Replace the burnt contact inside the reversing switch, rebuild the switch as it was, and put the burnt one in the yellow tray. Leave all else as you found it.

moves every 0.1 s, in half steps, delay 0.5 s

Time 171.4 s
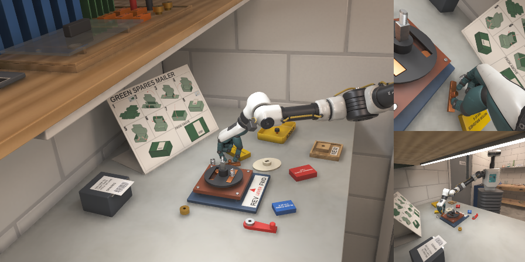C526 R516680560500600500402500518006t515532624i516563624m507543572r490540564l479539558e620631547

Rt500505500
Rt500505500i501495500
Rt500503500i501495500
Rt500503500i501495500
Rt500503500i500495500
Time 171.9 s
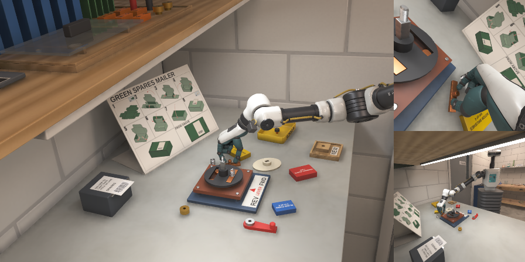C526 R516680560500600500402500518012t515528624i515566625m506543574r490540566l479539560e620631546

Rt500499500i500499500
Rt500504499i500495498m500500499r500500499
Rt501509497i502491496m500500497r500500497l501500497
hold
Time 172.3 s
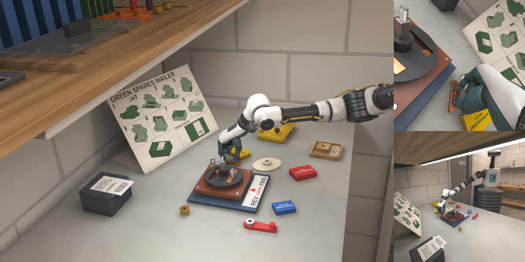C526 R516680560500600500402500518003t515533624i516559626m506544574r490540566l479539560e620631546

R502492496i501492498m500500497r500500497
R502486496m500500497r500500497l501500497
R501472494502496501500m500500497
R497454487502488501500m500500497r500500497l500500498
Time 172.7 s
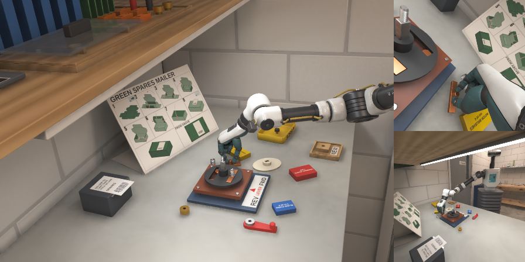C526 R516680560500600500402500518001t515534624i516557625m506544573r490540565l479539559e620631546

R490434472500474500500m500500497r500501497l500500498
R480418451500454500500
R471412433500438500500t500508498m500500497r500501498l500501498
R466416422500428500500
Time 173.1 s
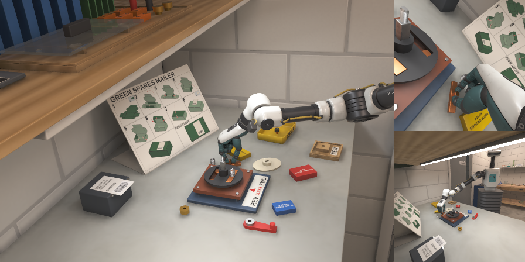C526 R516679560500600500402500518001t515535624i516557626m506544570r490540561l479539555e621630547

R465428419498426499500m500500497r500501498
R468440423498428499500
R470456431500436500500m500501498r499501499l500501499
R477472441500446500500
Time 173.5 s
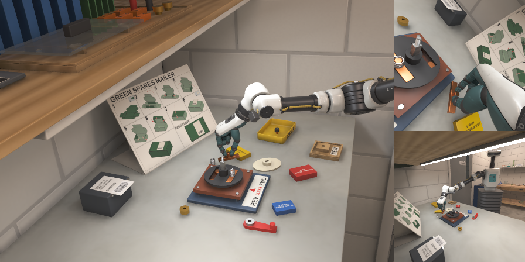C526 R513666553500600501400500494001t515535624i516557626m507544566r490541558l479539553e616624549

R484494453500458500500
R490516468500470500500
R497536480500482500500
R500548491
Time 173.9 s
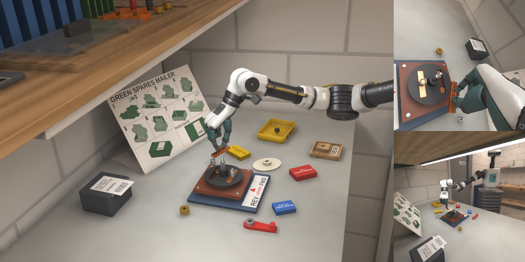C526 R505652536500600500419500442001t515535624i516557626m507544563r490542556l478541551e598625537

R504552497
R503544499501500503500
R503526499
R503510499
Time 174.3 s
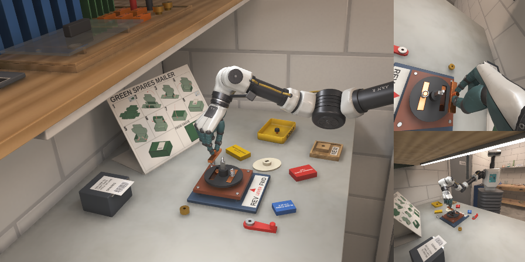C526 R502653529501600500434500425001t515535624i516557626m507545562r490542556l478541551e590624528

hold
hold
hold
R504496497
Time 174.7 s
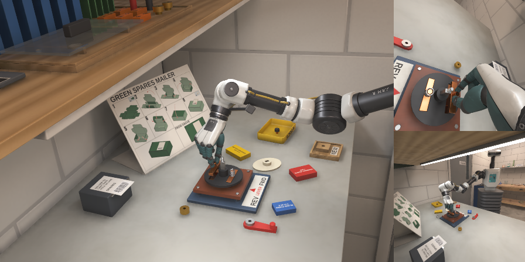C526 R502665528500600500435500424001t515535624i516557626m507545562r490542556l478541551e591627526

hold
R504496497495496502500
R504494500491494504500
hold
R504494500496498503500
R502498496
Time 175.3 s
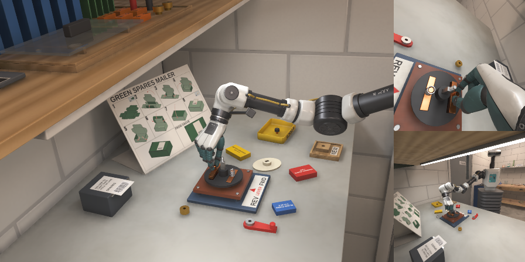C526 R502665528500600500435500424001t515535624i516557626m507545562r490542556l478541551e591628526

R502500496
R502508496
R503514499
R505512498
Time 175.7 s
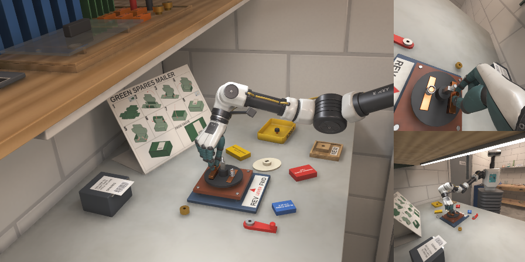C526 R502665529498600496438495422001t515535624i516557626m507545562r490542556l478541551e591627528

hold
hold
hold
Rt501504499i501496499
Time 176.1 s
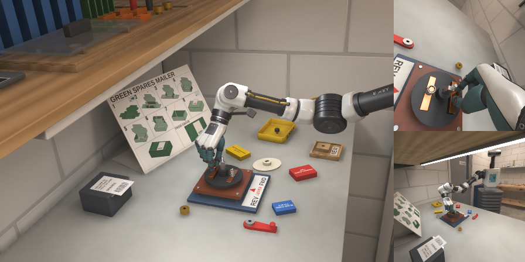C526 R501667528497600495438494422001t515534624i516557626m507545562r490542556l478541551e591627527

Rt501500500i500499500
Rt500498500i500502500
Rt500496500i499504500
Rt500490500i499511499m500500502r500499502l500499501
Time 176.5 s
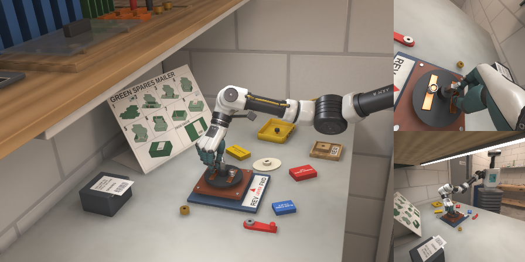C526 R502668528497600495438494422001t515535624i516557626m507545562r490542556l478541551e591627527

Rt500492500m500497504r501497503l501497503
Rt500496500m500500505r500499506l501499505
Ri500502500m500498505r500500504l501500504
Rm500500506r500499503l501499503
Ri500499500m500500505r500500502l500500502
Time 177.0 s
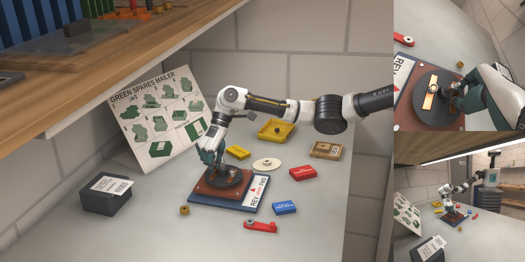C526 R502668528497600495438494422006t515531624i515560626m507545562r490542556l478541551e591627527

R503484499m499501504r500500502l500500502
R503462499r500500502
R503448504500504500500m500500502r500500502l500500502
R503450513501510498500m500500501
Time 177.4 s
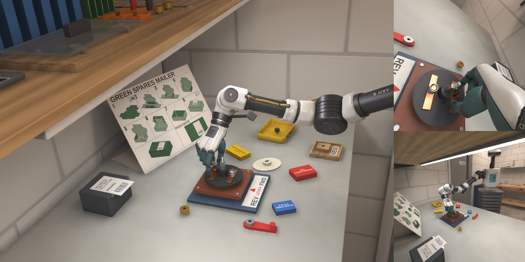C526 R502668528497600495438494422016t515525624i515569625m507543569r490540562l479539556e591627527

R503464538503522499500
R503484569503538499500
R502508596504552497500
R500528613504562497500
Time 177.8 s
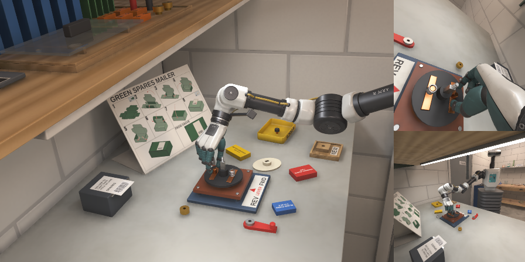C526 R502662529497600495437494422016t515525624i515569625m506543574r490540565l478539559e591626528

R500540610504562497500
R502548598504554497500
R501550572504542497500
R502552548503528499500
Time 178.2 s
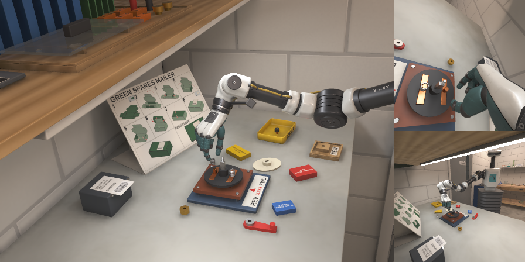C526 R501659542498600497420497440015t515525624i515569625m506543574r490540566l478539560e595624534

R502538523502516501500
R503518508
hold
hold
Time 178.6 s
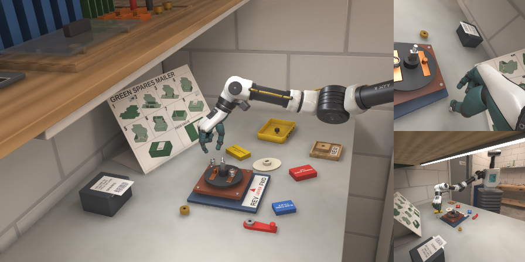C526 R501669563500600499403500475015t515525624i515569625m506543574r490540566l478539560e595623535

hold
hold
hold
R506496496
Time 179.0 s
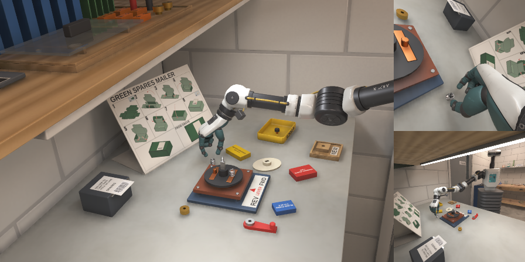C526 R500675566500600500402500482015t515525624i515568625m506543574r490540566l478539560e594623533

hold
R506494496
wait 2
R504512497
R504528497501500498500
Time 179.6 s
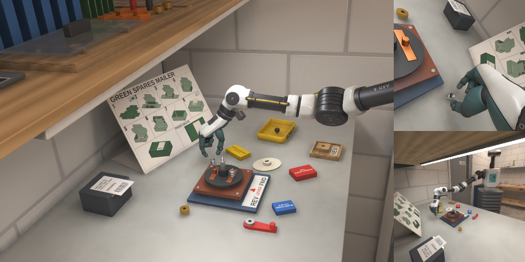C526 R501675566500600500402500482015t515525624i515568625m506543574r490540566l478539560e595624534

R504532497
R504524497
R504512497
hold
